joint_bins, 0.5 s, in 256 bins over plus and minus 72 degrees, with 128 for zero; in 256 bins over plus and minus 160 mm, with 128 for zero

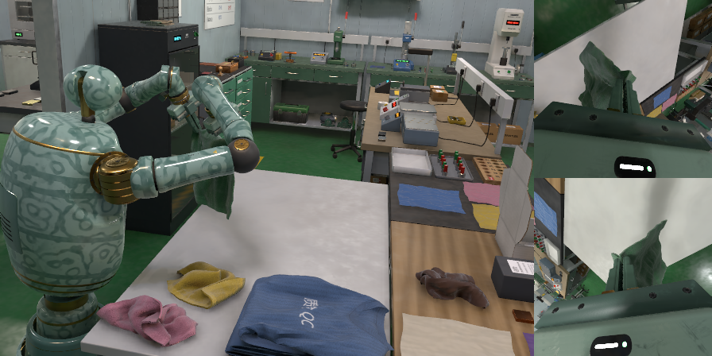R joints 111 29 -65 108 130 -139 36, 526 -114 1136, 50 1 -87, -87 -1 -50, 4. L joints 113 28 -68 109 131 -138 42, 519 106 1134, 50 1 -87, 86 7 50, 4. Torso joints 250. Base. Camera -405 -1433 1599, 59 73 -34, 79 -62 5

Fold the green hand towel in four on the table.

131 127 128 127 129 127 128 4 129 129 130 126 127 128 120 4 128 128 128 128
